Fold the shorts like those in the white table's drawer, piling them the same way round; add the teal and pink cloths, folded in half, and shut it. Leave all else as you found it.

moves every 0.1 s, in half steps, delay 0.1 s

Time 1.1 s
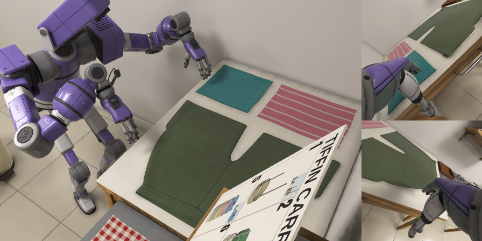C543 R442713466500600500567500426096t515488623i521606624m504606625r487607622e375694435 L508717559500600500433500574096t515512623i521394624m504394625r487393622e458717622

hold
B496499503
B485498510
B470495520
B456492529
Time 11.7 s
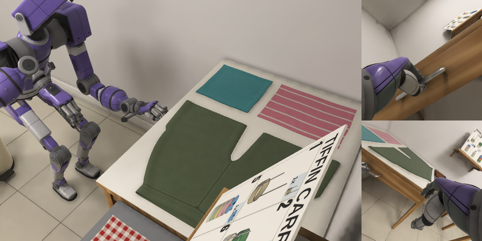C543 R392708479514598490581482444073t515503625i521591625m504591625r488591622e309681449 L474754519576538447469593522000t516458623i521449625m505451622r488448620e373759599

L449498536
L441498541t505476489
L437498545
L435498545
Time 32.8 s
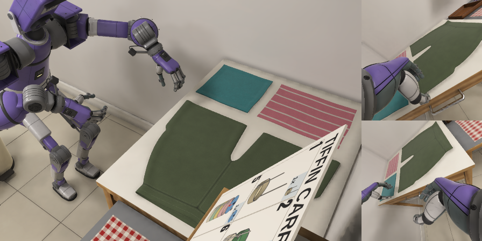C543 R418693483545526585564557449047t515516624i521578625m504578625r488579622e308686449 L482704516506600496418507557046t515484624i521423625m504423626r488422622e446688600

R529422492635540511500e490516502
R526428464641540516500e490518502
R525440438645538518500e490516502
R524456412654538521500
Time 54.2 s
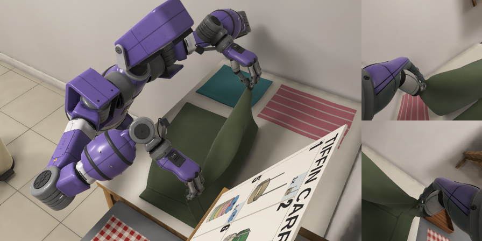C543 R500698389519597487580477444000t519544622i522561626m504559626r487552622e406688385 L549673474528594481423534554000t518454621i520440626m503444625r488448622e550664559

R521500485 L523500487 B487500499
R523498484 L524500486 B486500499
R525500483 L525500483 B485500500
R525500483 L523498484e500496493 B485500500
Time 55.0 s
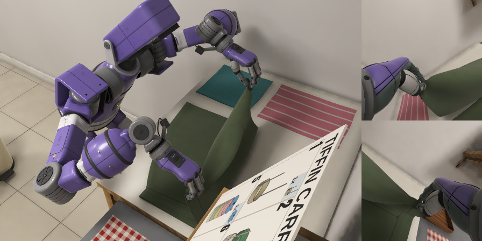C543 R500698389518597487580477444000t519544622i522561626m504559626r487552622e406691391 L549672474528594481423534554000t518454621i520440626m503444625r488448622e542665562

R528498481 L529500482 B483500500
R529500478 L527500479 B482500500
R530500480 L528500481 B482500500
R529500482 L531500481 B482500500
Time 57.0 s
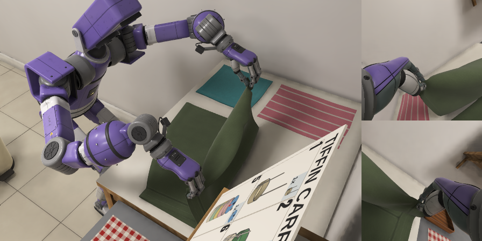C543 R500698390518597487580478444000t519544622i522561626m504559626r487552622e404690415 L549673475528594481423534554000t518454621i520440626m503444625r488448622e513667567

R526500482500498500500 L524500481 B484500499
R526498485 L523500484e499494484 B485500499
R523498487 L524498489e499494488 B486500500
R522502482 L525498483e499496484 B486500500
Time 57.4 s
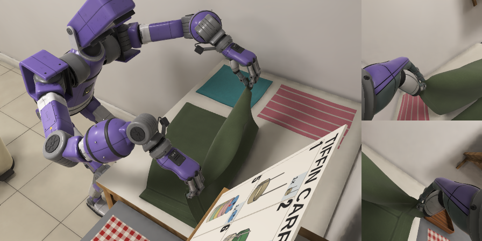C543 R500698390518597487580478445000t519544622i522561626m504559626r487552622e404688420 L549673475528594481423534554000t518454621i520440626m503444625r488448622e508667566

R523500484 L523500484e499500484 B486500500
R520496486 L520498486 B487500500
R520500486 L519500489 B488500500
R520500486 L520500486 B489500500
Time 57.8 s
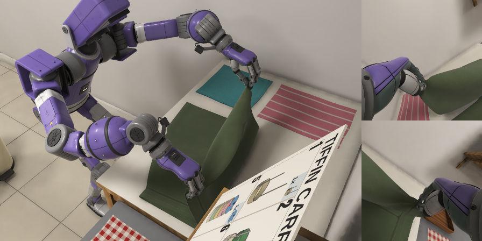C543 R500698390518598487580478445000t519544622i522561626m504559626r487552622e405687426 L549672475528594481423534554000t518454621i520440626m503444625r488448622e503666566

R518500487 L518500487 B489500500
R518500490 L516500489 B490500500
R516500491 L514500493 B491500500
R515500490 L513500491 B491500500
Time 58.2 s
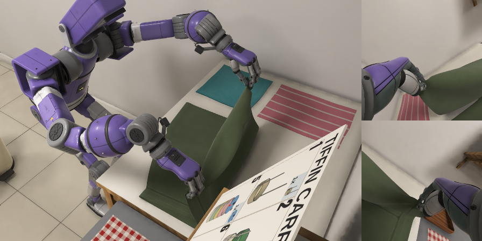C543 R500698390518597487580478445000t519544622i522561626m504559626r487552622e405685430 L549672475528594481423534554000t518454621i520440626m503444625r488448622e498666565

R513500491 L513500491 B492500500
R512498492 L512500492 B493500500
R508498494 L511498495 B494500500
R508502494 L510500493 B494500500
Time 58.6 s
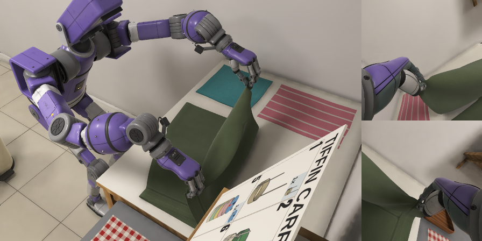C543 R500698390519597487580478445000t519544622i522561626m504559626r487552622e406683434 L549672475528594481423534553000t518454621i520440626m503444625r488448622e495666564

R507500495 L505498494 B495500500
R507498495 L505498497 B496500500
R505498497 L506500498
R505502497 B498500500
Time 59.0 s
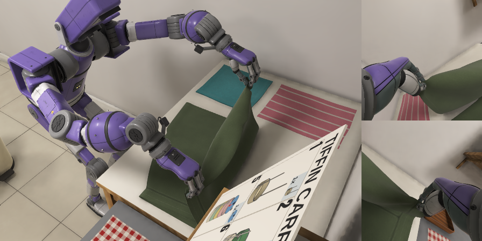C543 R500698390519597487580477445000t519544622i522561626m504559626r487552622e406682437 L549672475528594481423534554000t518454621i520440626m503444625r488448622e493666563

hold
R500500500
L500498500
hold
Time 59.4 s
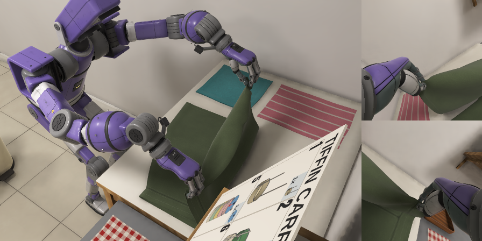C543 R500698390519597487580477445000t519544622i522561626m504559626r487552622e407682437 L549672476528594480423535554000t518454621i520440626m503444625r488448622e492666563

hold
hold
hold
L500500500
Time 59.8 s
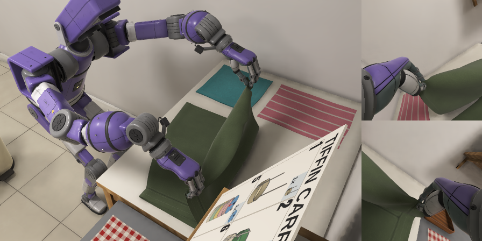C543 R500698390519597487580477445000t519544622i522561626m504559626r487552622e407682437 L549672475528594481423534553000t518454621i520440626m503444625r488448622e492666563

hold
hold
hold
hold
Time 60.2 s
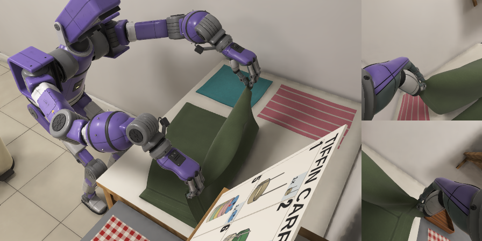C543 R500698390519597487580477445000t519544622i522561626m504559626r487552622e407682437 L549672475528594481423535553000t518454621i520440626m503444625r488448622e492666563

R492502503498500497500 L485504510499500498500
R484504509495500493500 L470508520497500495500
R476506512493502490500 L464512525495500493500
R476506512493500490500 L461512525495500493500
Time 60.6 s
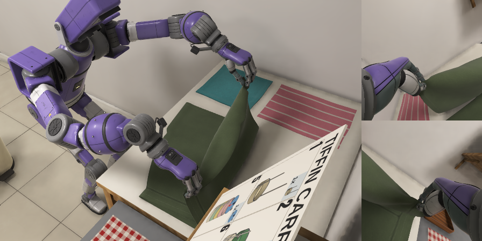C543 R498699391521596485579474445000t519544622i522561626m504559626r487552622e403684435 L545674478531593479424537553000t518454621i520440626m503444625r488448622e493667567

R478510510494500492500 L463516523497500495500
R478510510494500492500 L464518525495500496500
R479510512494500492500 L462522526495502496500
R477510513494500492500 L461524527497502495500e504516544
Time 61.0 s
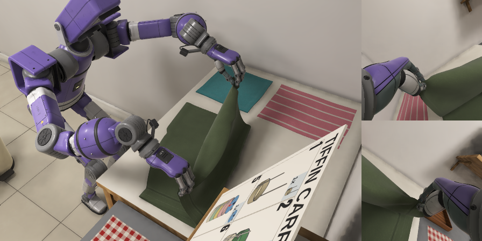C543 R493701393528594480577466446000t519544622i522561626m504559626r487552622e394691431 L537677483535591476426542552000t518454621i520440626m503444625r488448622e495671576

R477512513494500492500 L461524527497500495500e501512540
R477516513494500492500 L459528528497500495500e500514539
R476516514496500491500 L457534530497500495500
R476520514496500491500 L456538531497500495500
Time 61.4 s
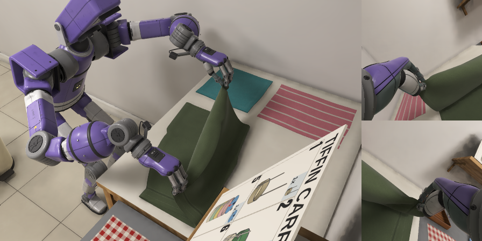C543 R489703396533591476575459448000t519545622i522561626m504559626r487552622e386696429 L529682489539588473428547551000t518454621i520439626m503444625r488448622e496675585

R477518513495500493500 L457540530497500495500
R477520513495500493500 L456542528497500495500
R477520513494500492500 L459544528497500495500
R479522512494500492500 L462542526497500495500
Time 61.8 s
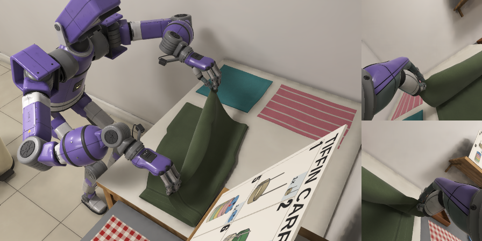C543 R484707398538588473572453449000t519545622i522561626m504558626r487552622e378701428 L520691495542586470430552549000t518454621i520439626m503444625r488448622e495680593

R482522513495500493500e466512499 L467542523498500497500e494516526
R481522511495500493500 L470542520498500497500
R482524513495500493500 L470546520497500495500
R482524513495500493500 L469548519497500495500
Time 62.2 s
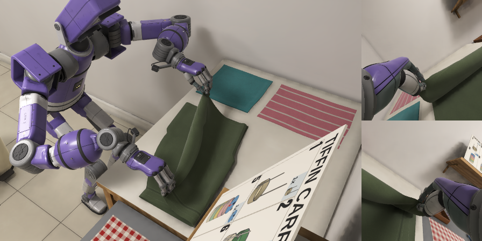C543 R480711401543585469570447451000t519545622i522561626m504558626r487552622e371704428 L513699499545583468432555548000t518454621i520439626m503444625r488448622e494684599

R484522511495500493500 L474546518498500497500m501508496
R484522509495500493500 L475544517498500497500
R487520509495500493500 L479540515497500495500
R488520508495500493500 L480538514497500495500e494518512
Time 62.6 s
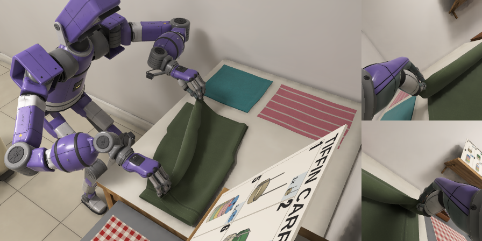C543 R477716403547582467567442453000t519545622i522561626m504558626r487552622e365708429 L508709503548581466433558547000t518454621i520439626m504444625r488448622e492690603

R488518508497500495500 L484534511e495514506
R490516507497500495500 L485534510499500498500e496514508
R492514506 L487530509
R492516506498500497500 L487528509
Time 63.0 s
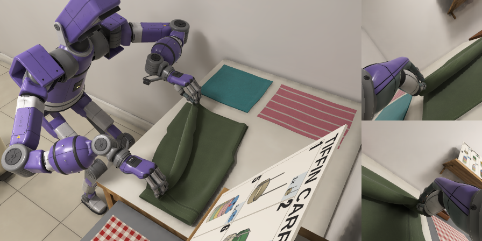C543 R475719405550579465565439455000t519545622i522561626m504558626r487552622e361711430 L505716505549579465435561546000t518454621i520439626m504444625r488448622e491694605

R492514503 L488526508
R492512503498500497500 L493526507499500498500
R494512502498500497500 L495524506
R495512503 L493520505
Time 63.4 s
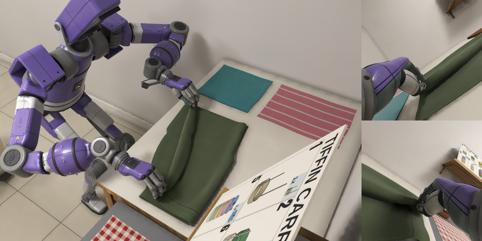C543 R474722405552578464564437455000t519545621i522561626m504558626r487552622e359713431 L503721506550579465435561545000t518454621i520439626m504444625r488448622e490697606

R497508502499500498500 L497512502
R498502501
hold
hold
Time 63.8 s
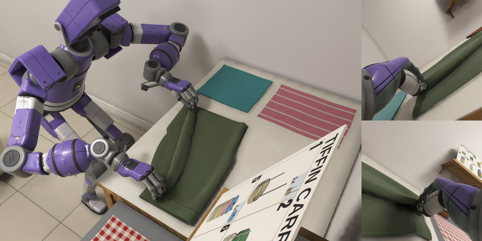C543 R473723406553577463563436456000t519545621i522561626m504558626r487552622e357714431 L502724507550579464435561545000t518454621i520439626m504444625r488448622e490699606

hold
hold
L500498500
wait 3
R502500499505500507500t499519491i498480493m501491496 L500500500503500505500t501482492i500519493m501507497r500499500
R502500499509500513500t498508497i498487496m500495497r500503500 L502500499508500512500t499494497i500512496m501503498r500496500
R499500498510500515500t496494502i499496498m500500499r500507500 L501500502511500516500t497507502i500504499m500498500r500493500
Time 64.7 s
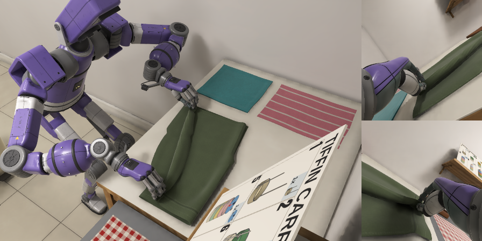C543 R473723406553577464563436456000t519545621i522561626m504558626r487552622e358714431 L502723507550579465435561545000t518454621i520439626m504444625r488448622e490698606

R497500499511500516500t496490503i499499499m500501500r500507500 L498500501513500515500t497512503i500501499m500497500r500493500
R497500502511500516500t496487502i500503499m501504500r500508500e513476491 L498498501511500516500t496515503i500498499m500494500r500493500
R498500504511500516500i500502500m500503500r500503500 L498500501511500516500i500497500m500497501r500497500
R497500502511500516500t499492500i500505500m500505500r500505500 L497500502511500516500t499507500i500495500m500495500r500495500
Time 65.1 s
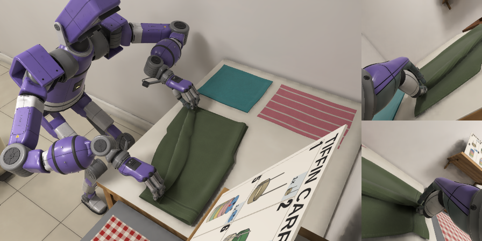C543 R473724406543585470569447451007t516537624i521559625m504559626r487559622e361709429 L502724507541587471429550550006t516462624i521441625m504441625r488441622e491696605

R497500502511500516500t500499500i500502500m500502500r500502500 L495500503510500515500t500502500i500497500m500498500r500497500
R495498503509500513500t501499500i500503500m500503500r500504500 L495498503509500513500t500501500i500497500m500497500r500496500e504482492
R493500505508500512500i500502500 L493500505508500512500
R490500507508500512500 L491500504508500512500
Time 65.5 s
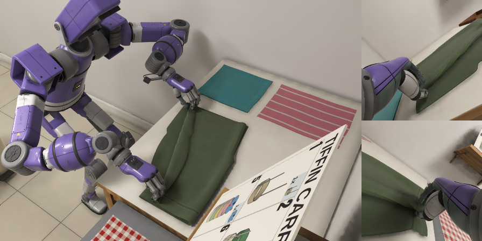C543 R472724407533591477575459448020t514529625i521563625m504564626r487564622e363706428 L501724508531593478424538553020t515471624i521436625m504436625r488436622e492693604

R488500508508500512500t500499500m500501500 L492500506508500512500t500501500i500499500m500499500
R487500509507500510500 L490500507507500510500
R485500510507500510500t500499500i500501500 L488500508507500510500
R482500513508500512500 L485500510508500512500
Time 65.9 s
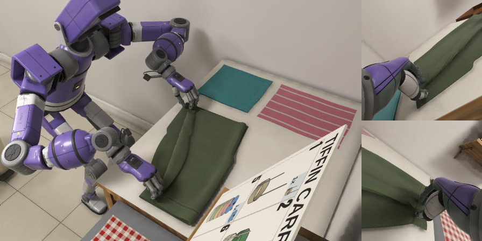C543 R469724409525595482578469445022t515529624i521565625m504566625r487566622e364704428 L498724510523596484421528555022t515472624i521435625m504434625r488434622e492691603

R480500514508500512500t500499500r500501500 L485500510508500512500i500499500m500499500r500499500
R477500513508500512500 L484500511508500512500
R477500513507500510500t500499500m500501500 L484500511507500510500t500501500
R477500516508500512500 L482500513510500510500
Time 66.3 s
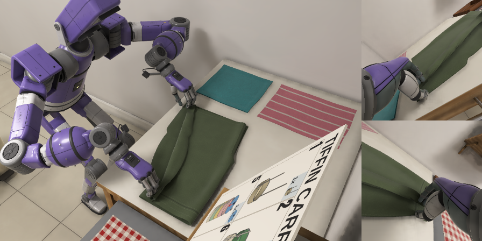C543 R465724411519597487580477444023t515528624i521566625m504566625r487566622e363703427 L495724512516598489420519556023t515472624i521434625m504434625r488434622e493689603

R475500517508500512500i500501500 L480502514510500510500
R474500518508500512500e489484495 L480500514507500510500
R473500517507500510500 L481500515507500510500
R481500511505500507500 L488500511505500507500
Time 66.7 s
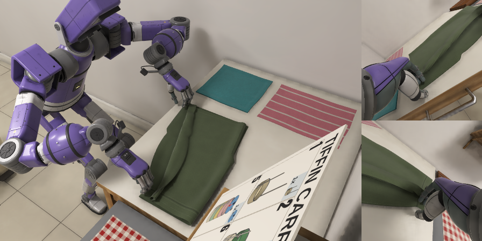C543 R459725415510599493581487443024t515527624i521567625m504567625r487567622e362701426 L491725515508600495418509557024t514473624i521434625m504433625r488433622e493688603

R493500505 L495500503
hold
hold
R493478500501500502500t500497500i500502500m500503500r500503500 L503478505501500502500t501503500i500497500m500497500r500497500e500480507
